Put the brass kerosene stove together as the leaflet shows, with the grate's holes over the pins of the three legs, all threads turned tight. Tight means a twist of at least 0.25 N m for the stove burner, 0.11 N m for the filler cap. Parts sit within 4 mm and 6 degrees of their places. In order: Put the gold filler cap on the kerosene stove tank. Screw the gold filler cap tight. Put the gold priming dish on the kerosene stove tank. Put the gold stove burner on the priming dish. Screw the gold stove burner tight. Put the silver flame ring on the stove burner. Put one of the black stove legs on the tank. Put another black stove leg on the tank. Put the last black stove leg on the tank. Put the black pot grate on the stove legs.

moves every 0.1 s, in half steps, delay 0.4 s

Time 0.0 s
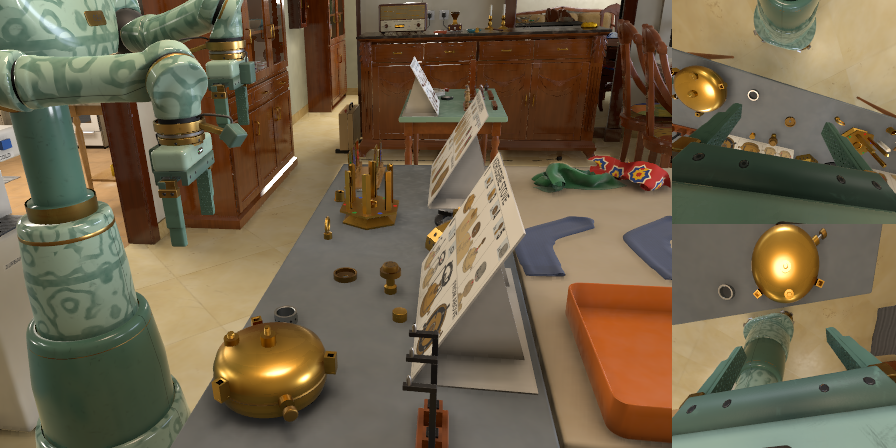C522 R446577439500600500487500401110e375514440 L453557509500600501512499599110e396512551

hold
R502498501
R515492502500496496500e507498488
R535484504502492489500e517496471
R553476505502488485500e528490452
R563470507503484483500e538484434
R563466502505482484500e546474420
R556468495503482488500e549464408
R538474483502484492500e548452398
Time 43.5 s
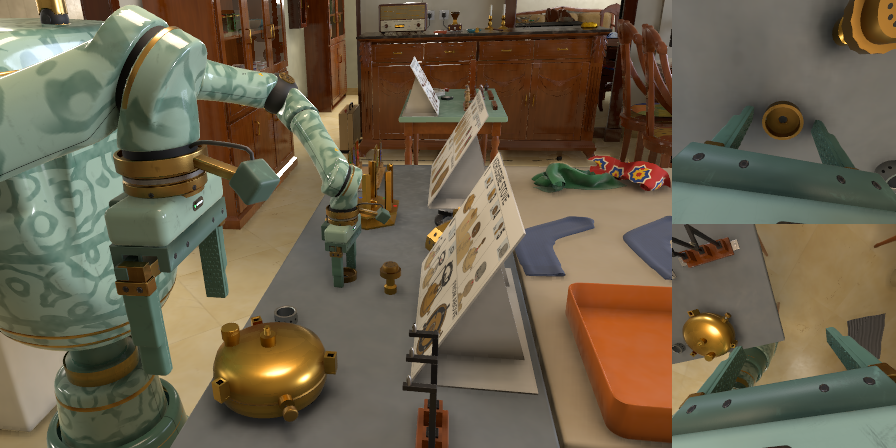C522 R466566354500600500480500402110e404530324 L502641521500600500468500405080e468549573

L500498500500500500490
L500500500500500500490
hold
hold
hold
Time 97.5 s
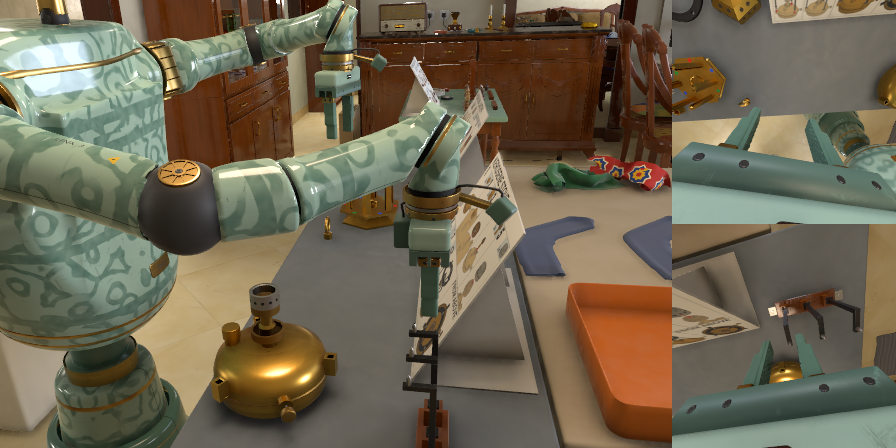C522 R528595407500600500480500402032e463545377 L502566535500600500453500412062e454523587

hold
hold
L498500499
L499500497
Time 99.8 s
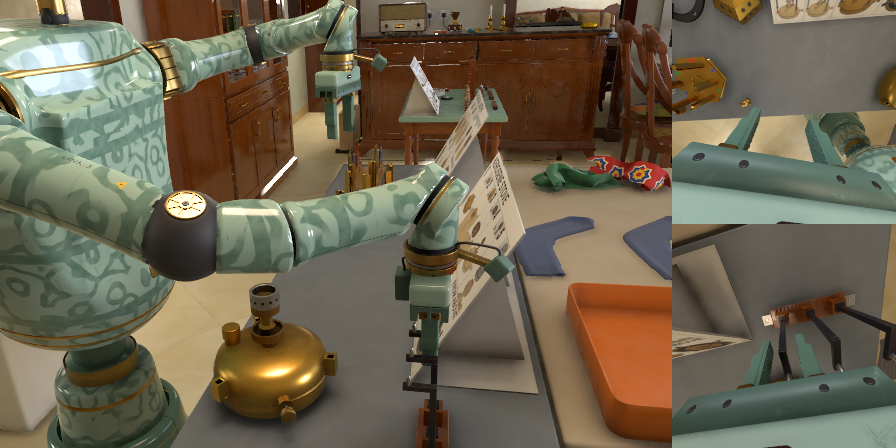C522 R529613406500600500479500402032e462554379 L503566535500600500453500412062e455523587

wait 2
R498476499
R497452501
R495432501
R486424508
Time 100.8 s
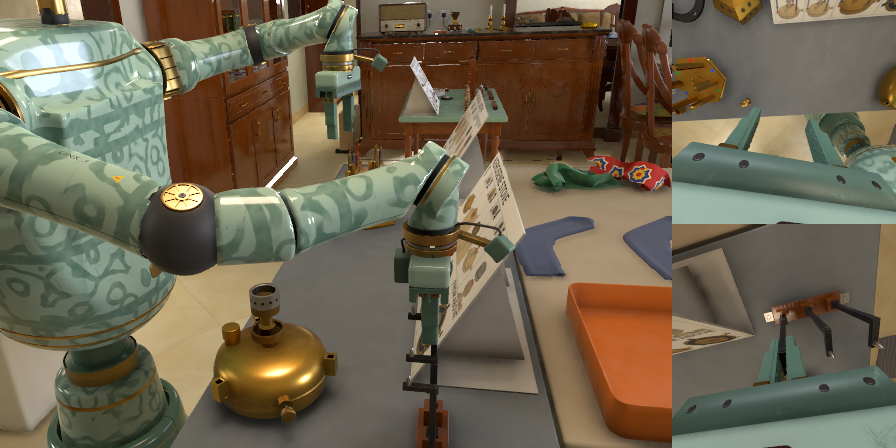C522 R528605406501600499480500402008e462551377 L503566535500600500453500412062e455524587

R411492550501502503500
R420492546
R435492536e498496492
R453494526
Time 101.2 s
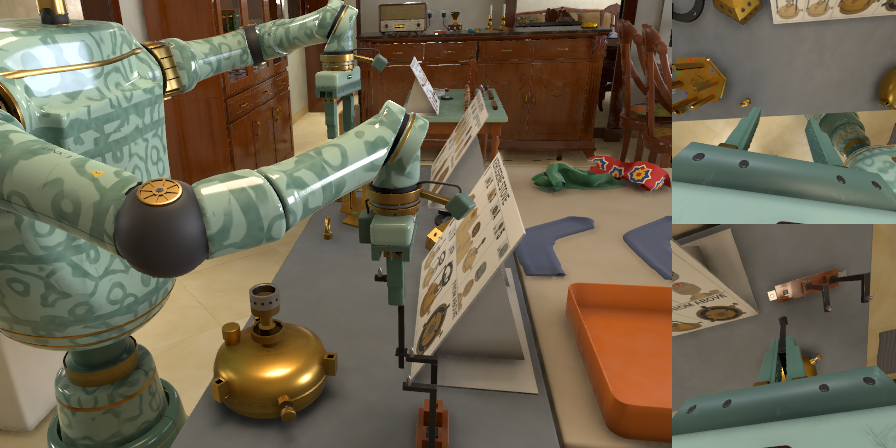C522 R516595414501600500479500402008e459548369 L503566535500600500453500412062e455524587

R476498514
hold
R497500501
hold
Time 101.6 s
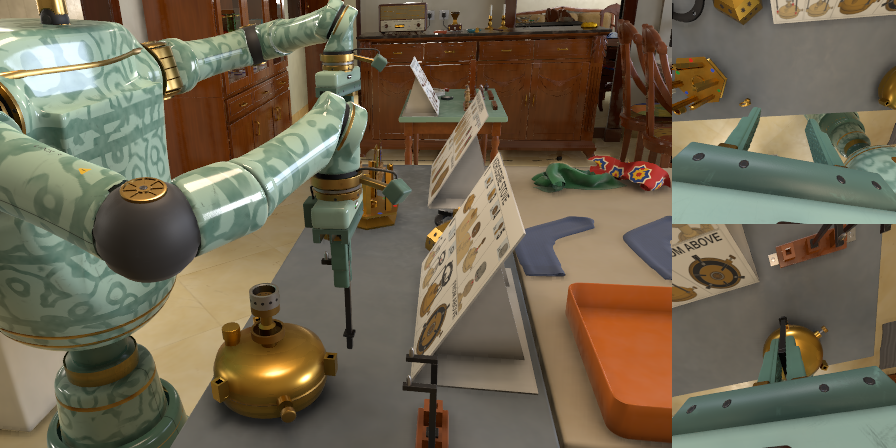C522 R499593423501600500478500402008e458546365 L503566535500600500453500411062e455524587

R496500500
R487506499
R478512499
R481516501
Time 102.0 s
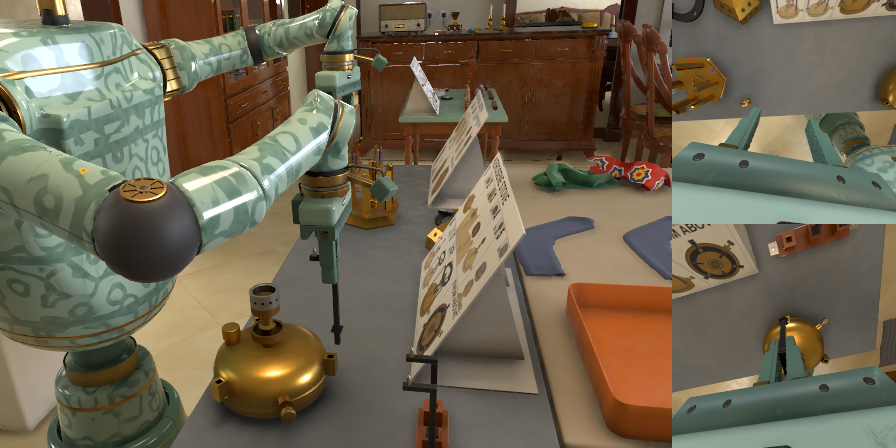C522 R496593425500600500478500402008e458546365 L503566535500600500453500412062e455524587

R490518501501500498500
hold
R498502499
hold
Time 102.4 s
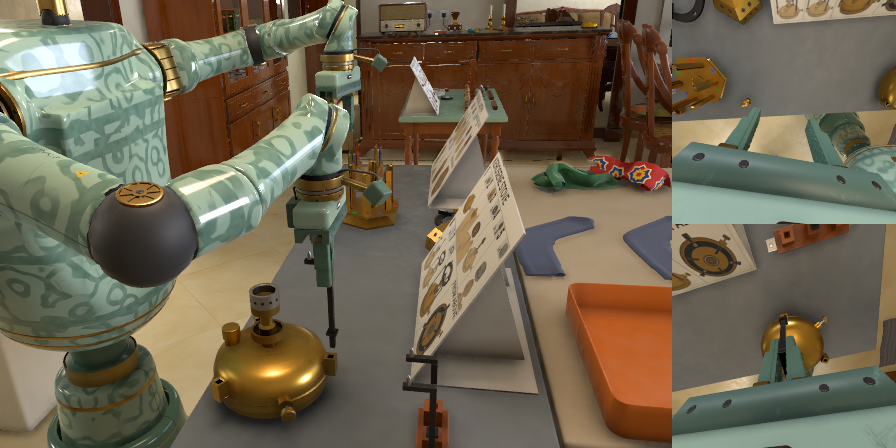C522 R493594425500600500478500402008e457547363 L503566535500600500453500412062e455524587

hold
hold
R500504500
R500508500
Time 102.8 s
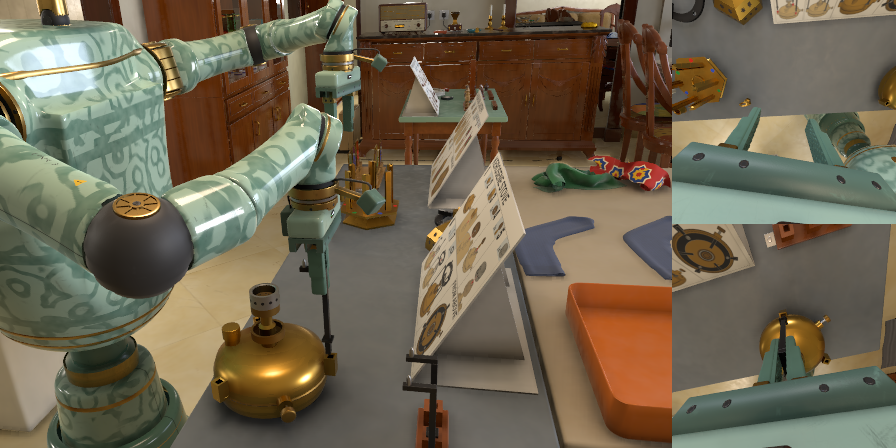C522 R492597425501600500478500402008e456549363 L503566535500600500453500412062e455524587

R498510499
R498508499
R497508501
R499510502
R499510502
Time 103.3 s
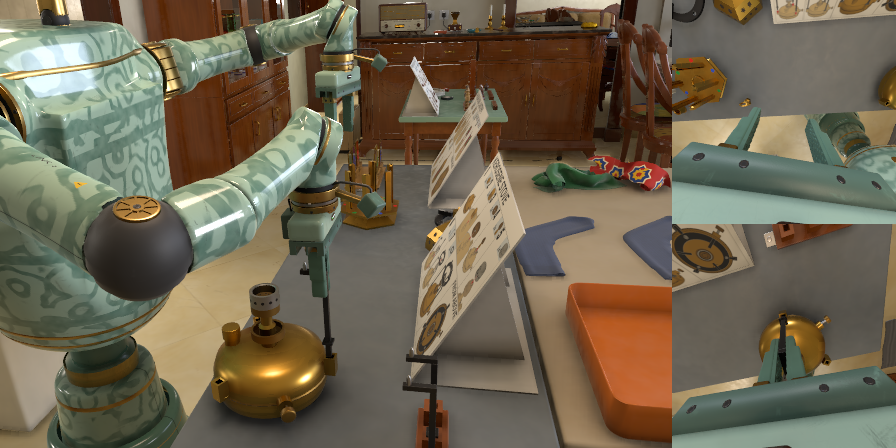C522 R492598425501600500478500402008e456550363 L503566535500600500453500412062e455524587

R497510501
R497508501
R498508499
R498510499
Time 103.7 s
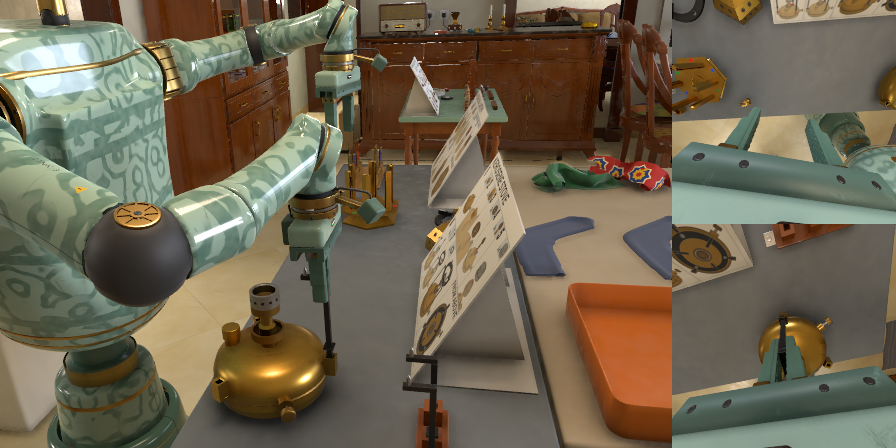C522 R492600425501600500478500402008e455551363 L503566535500600500453500412062e455524587

R498510499
R498508499
R499508502
R498498499
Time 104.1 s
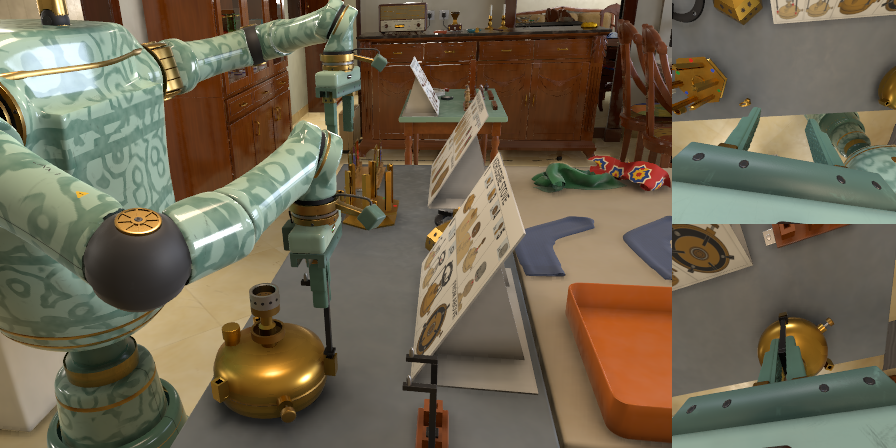C522 R492603425501600500478500402008e455553363 L503566535500600500453500412062e455524587

R498498499
hold
hold
hold
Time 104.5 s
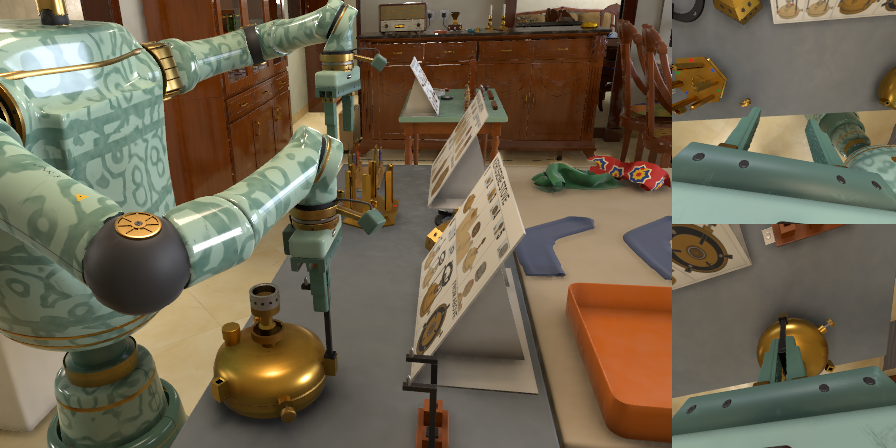C522 R492604425501600500478500402008e455554363 L502566535500600500453500412062e455524587

hold
R499500502500500500518
hold
hold
hold
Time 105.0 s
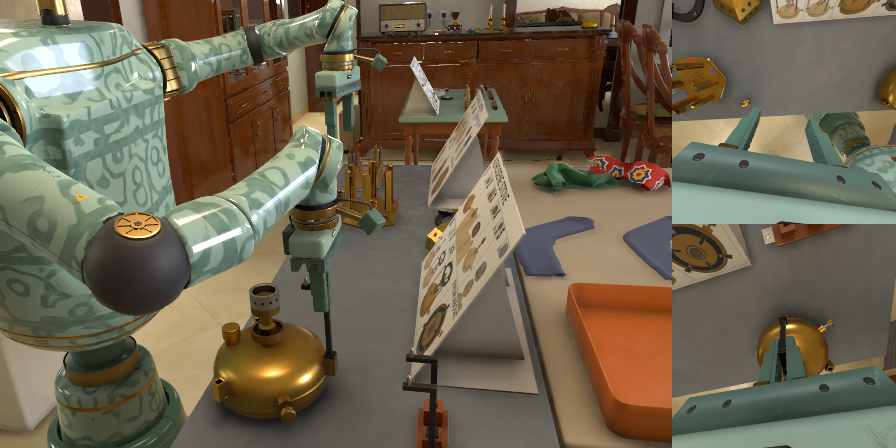C522 R492604425501600500478500402008e455554363 L503566535500600500453500412062e455524587

R498496499
R498478499
R498456499499502502500
R500434500
R504422498499500502506
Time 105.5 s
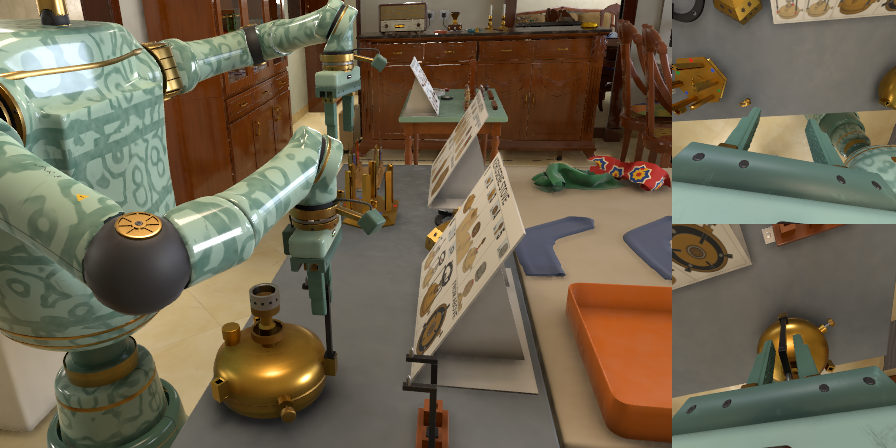C522 R492604425501600500478500402026e455554363 L503566535500600500453500412062e455524587

R524436475
R550462450e497482489
R567490433500498500500e493506492
R575510428e495520497
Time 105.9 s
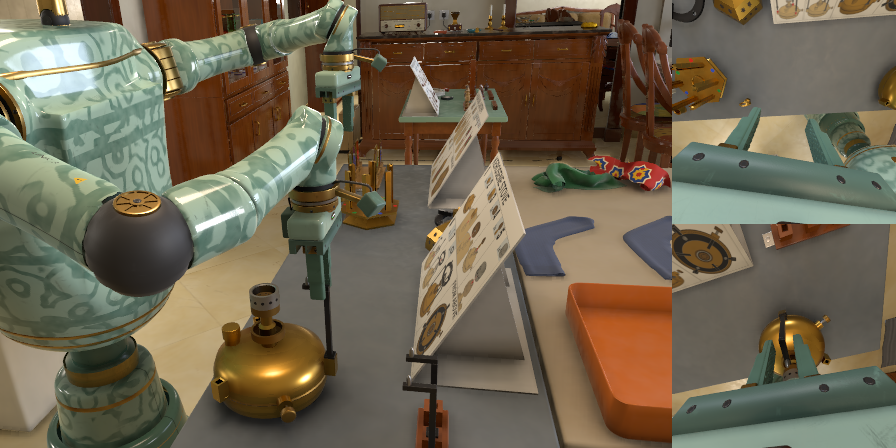C522 R492596425501600500477500403026e456547363 L503566535500600500453500412062e455524587

R575524428500498500500
R573530429
R570530432498498499500
R565526436
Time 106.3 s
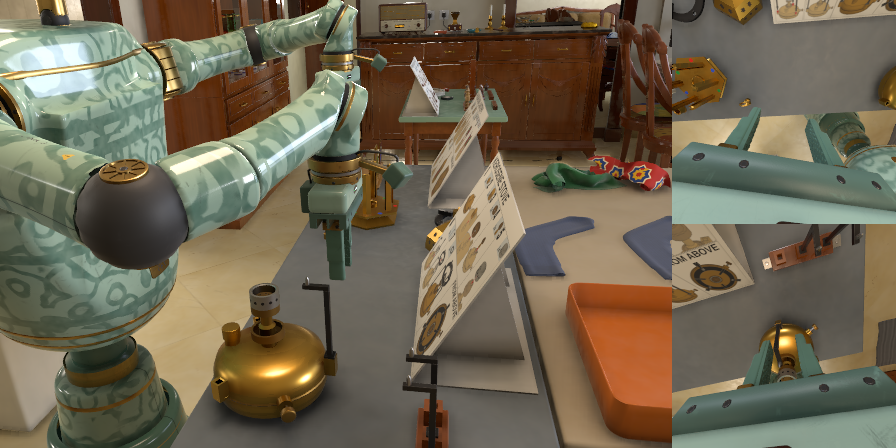C522 R502587416500600500478500402032e457541361 L503566535500600500453500412062e455524587

R550522450
R535516465499498497500
R518508481
hold
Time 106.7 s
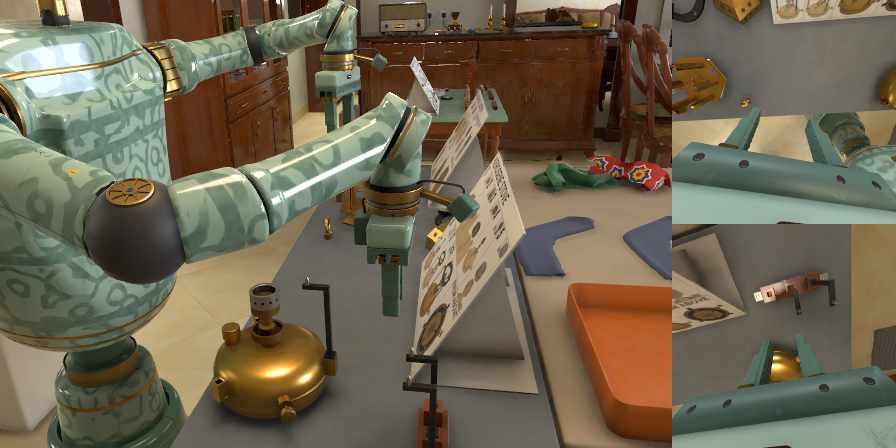C522 R518592401499600500479500402032e457546363 L503566535500600500453500412062e455524587

hold
R500500500
R500502500
R502518501500502500500
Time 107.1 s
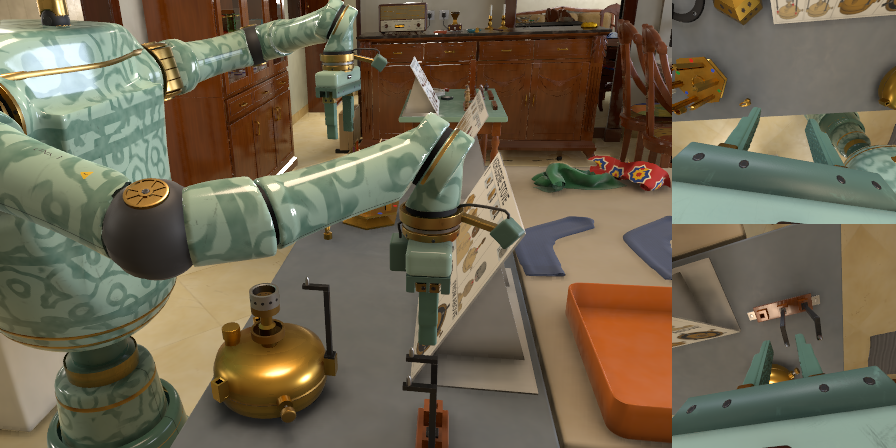C522 R526596392499600500480500402032e459547367 L503566535500600500453500412062e455524587

R503534499
R500546500500502500500
R500548500
R500544500
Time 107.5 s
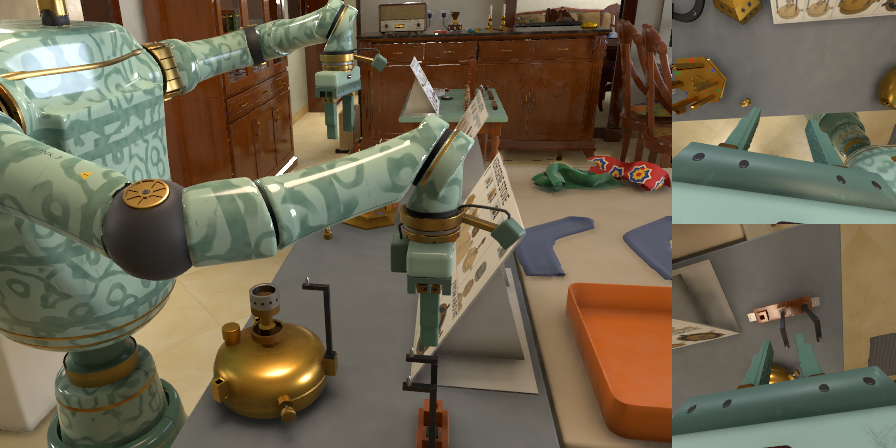C522 R526596392500600500480500402032e459547367 L503566535500600500453500412062e455524587

R499538502
R498532499
R498526499
R500514500
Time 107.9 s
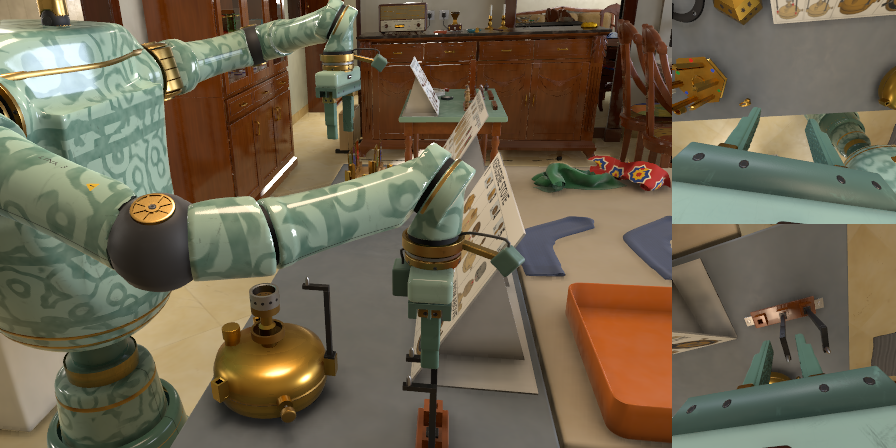C522 R526605392500600500479500402032e458551369 L503566535500600500453500412062e455524587

hold
hold
R498500499498500499468
R498500499
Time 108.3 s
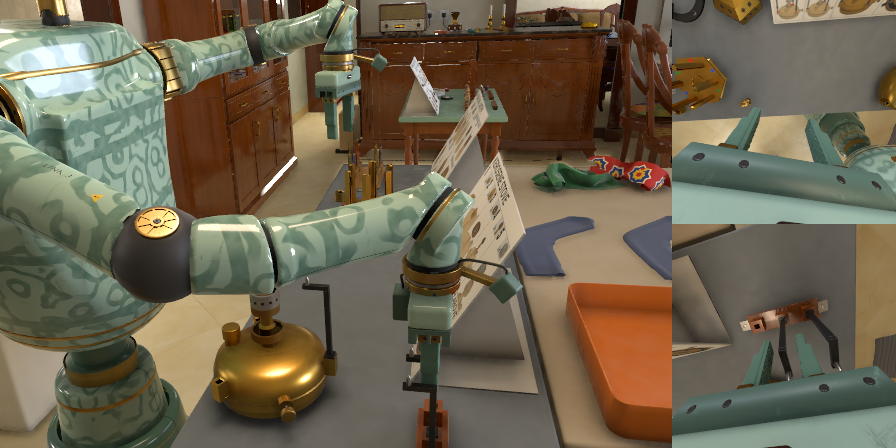C522 R526612392500600500479500402032e458555370 L503566535500600500453500412062e455524587

hold
hold
hold
hold
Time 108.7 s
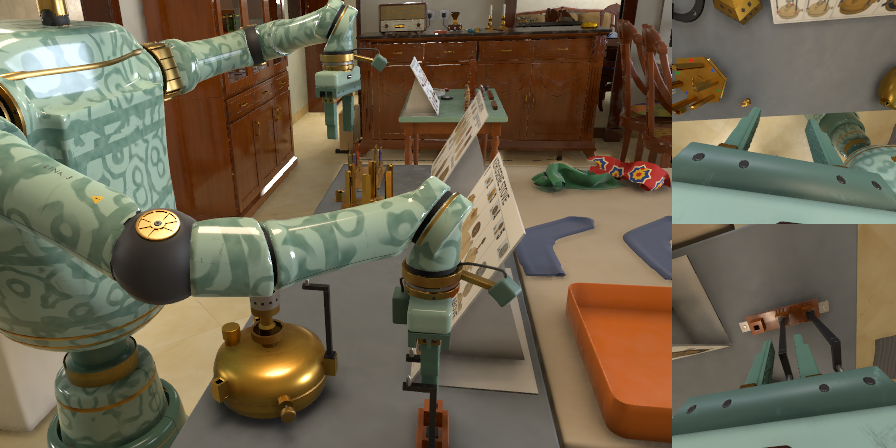C522 R526613392500600499479499402012e458555370 L503566535500600500453500412062e455524587

hold
hold
R498498499500500500500
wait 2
R498474499
R497448501
R495426509500496500500
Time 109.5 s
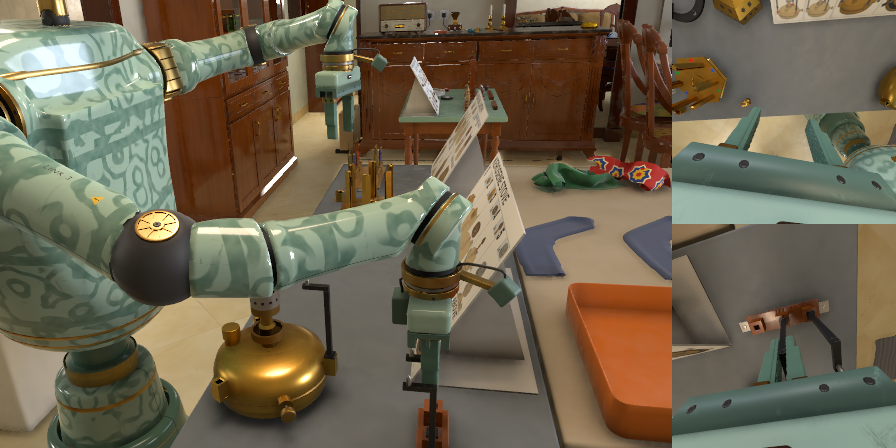C522 R526613392500600500479500402008e458555370 L503566535500600500453500412062e455524587

R490420522499488502500
R477440556501464503500
R462470589501438503500
R451484604499424502500
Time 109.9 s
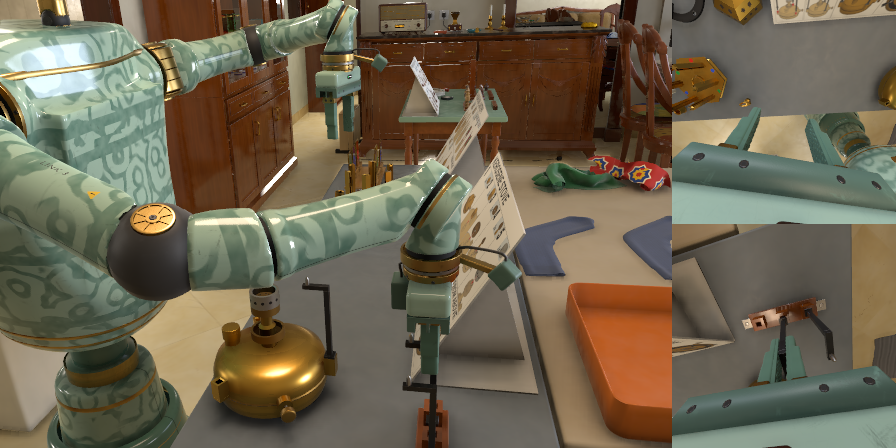C522 R526606392501600499479500402008e458553369 L503566535500600500453500412062e455524587

R444486604499422502500
R437482600499420502500
R432478597502420501500e507510525
R427476589501424503500
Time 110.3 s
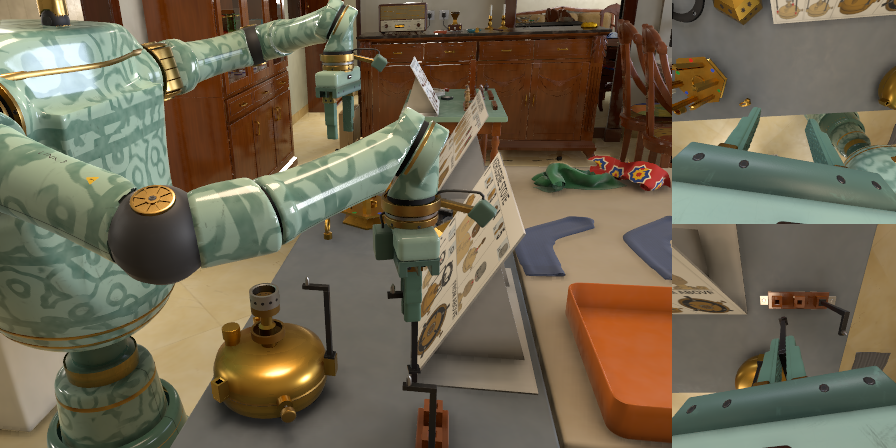C522 R520596406500600499511499401008e459549368 L503566535500600500453500412062e455524587

R420478585499426502500
R414484577499428502500
R406492570501430503500e504512521
R399502559501428503500e501522522
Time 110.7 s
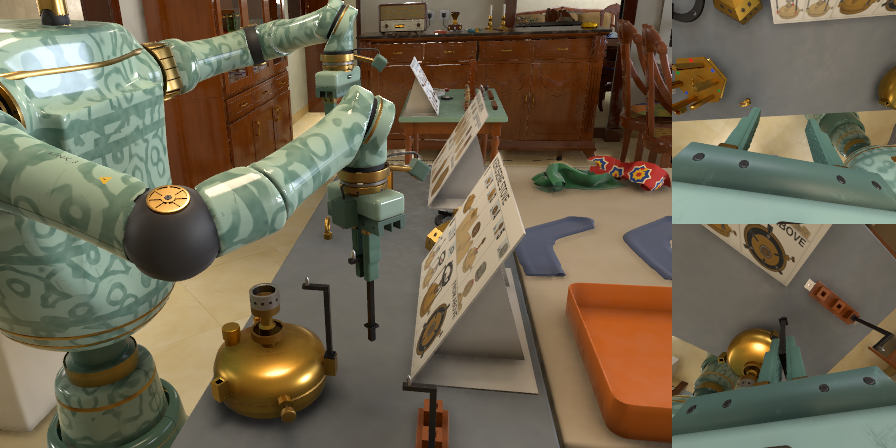C522 R507591427501600500564499423008e460550373 L503566535500600500453500412062e455524587

R395512553499424502500e499526522
R397516546499426502500e498526524
R404516541499432502500e498526527
R424512532499446502500e499522522
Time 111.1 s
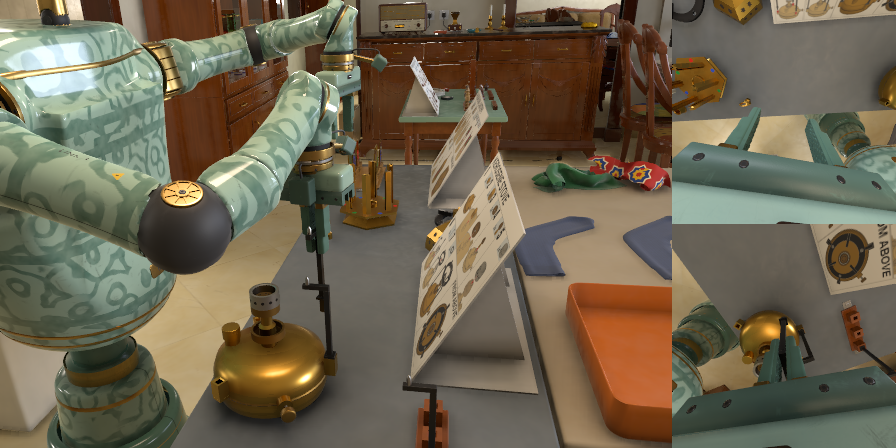C522 R489589442501600500594499466008e462551377 L503566535500600500453500412062e455524587

R446508522501462503500
R471504511501480503500
hold
hold
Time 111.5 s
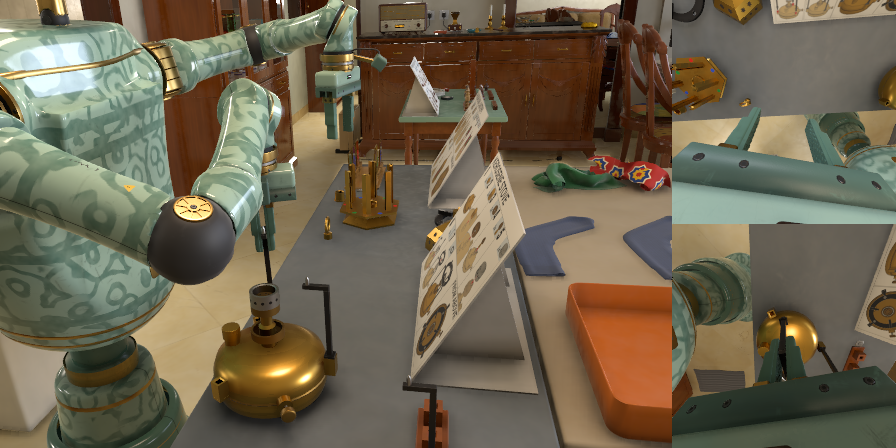C522 R468592451501600500599499517008e462556382 L502566535500600500453500412062e455524587

hold
R498502499
R499504497
R500506496
R503508495
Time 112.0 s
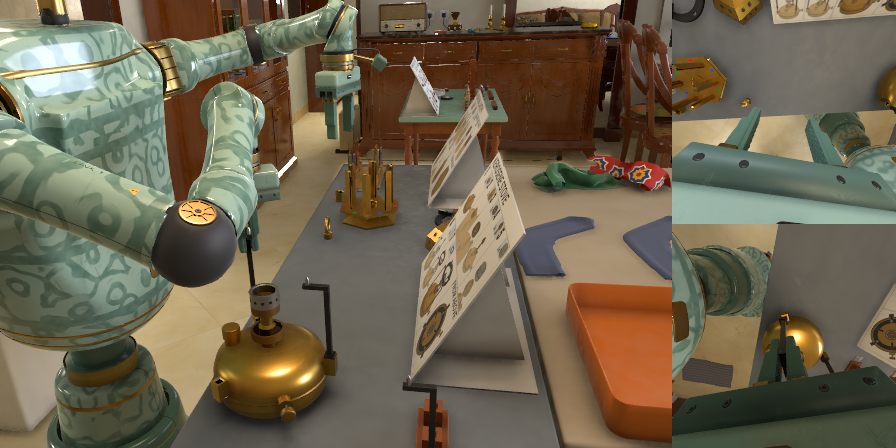C522 R463593453500600500596500529008e461558384 L503566535500600500453500412062e455524587

R503508495
R503508495
R501508494503500499500
R500508496
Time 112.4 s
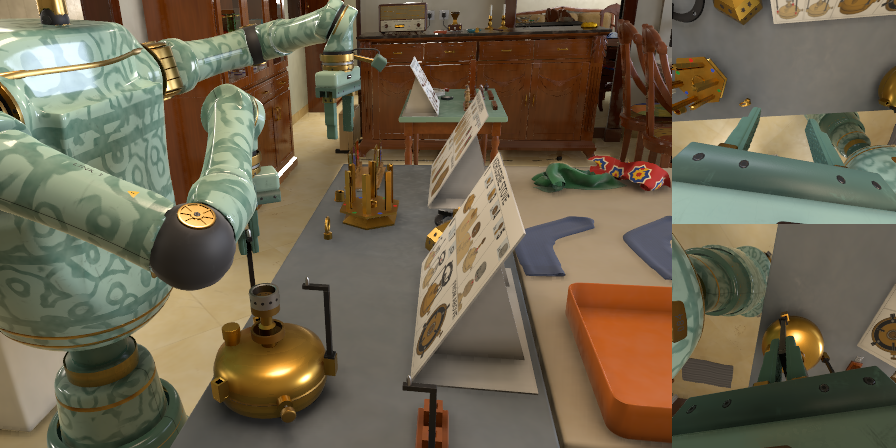C522 R463594453500600500596500529008e461559384 L503566535500600500453500412062e455524587

R499508497e499502495
R501508498e502494497
R500508500e501498498
R500510500
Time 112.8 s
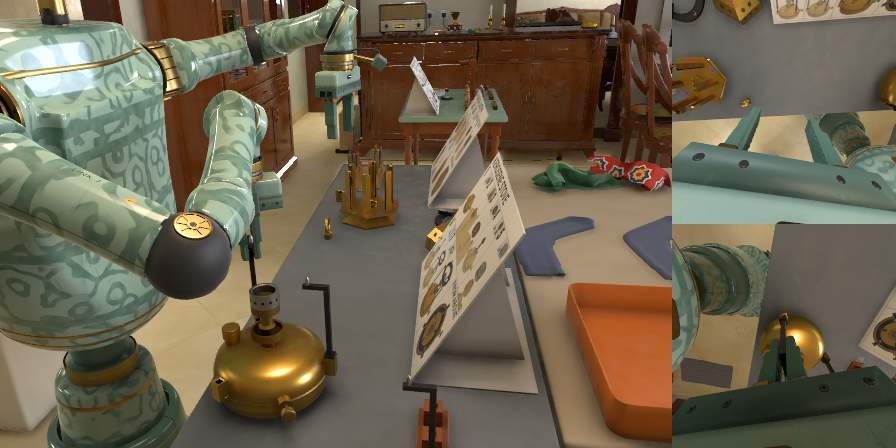C522 R464596452500600501596500529008e459562383 L503566535500600500453500412062e455524587

R498510499
R498508499
R498510499
R500510500
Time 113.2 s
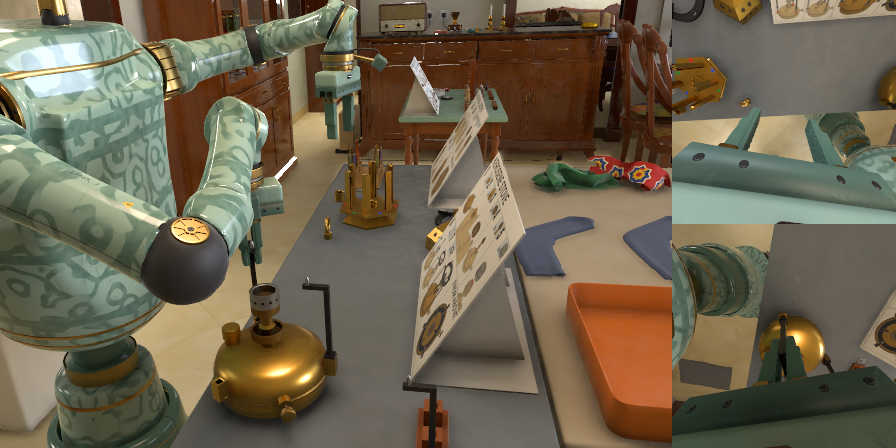C522 R464598451500600501596500529008e459562382 L503566535500600500453500412062e455524587

R500510500
R500508500
R498508499
R498510499
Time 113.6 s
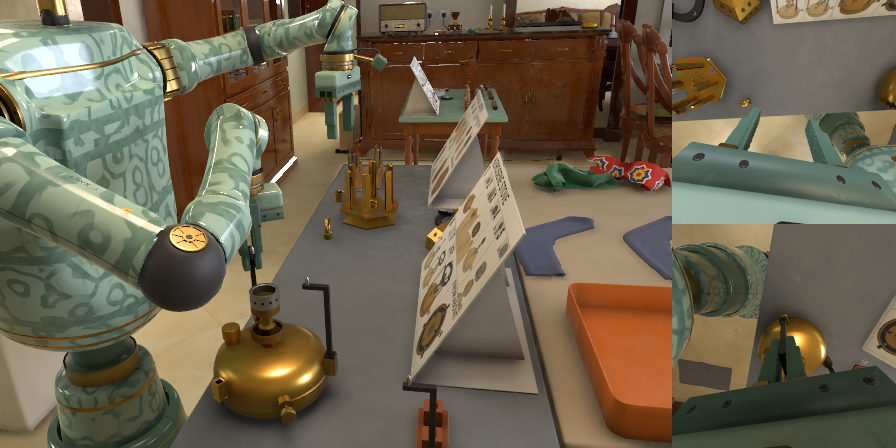C522 R464600451500600501596500529008e458564382 L503566535500600500453500412062e455524587

R500510500
R500508500
R500498500
hold
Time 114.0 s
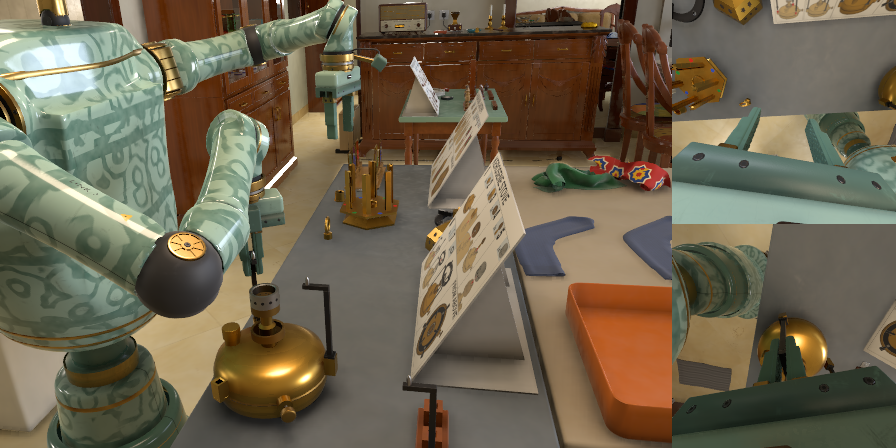C522 R464602451500600501596500529008e457566382 L503566535500600500453500412062e455524587

hold
hold
hold
hold
